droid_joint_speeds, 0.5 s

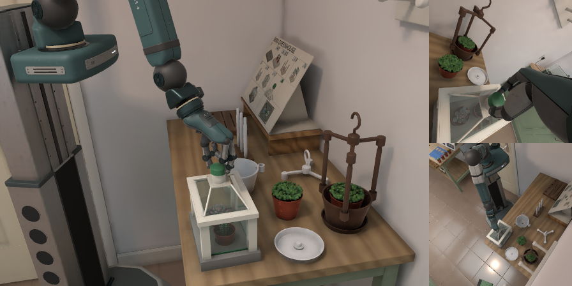R joints 27 49 116 -22 0, 531 -227 216, 0 0 -100, 89 -46 0, 21, tips 14 22 124, 15 71 125, 7 45 63. Torso joints 916. Base. Camera 679 -990 652, -18 88 -43, 98 17 -5

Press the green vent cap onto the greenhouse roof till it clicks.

[0.00, 0.05, -0.02, -0.03, 0.00, 0.94, 0.003, 0.000, 0.000, 0.000, 0.000, 0.000, 0.000, 0.000, 0.000, 0.000, 0.000, 0.000, 0.000]
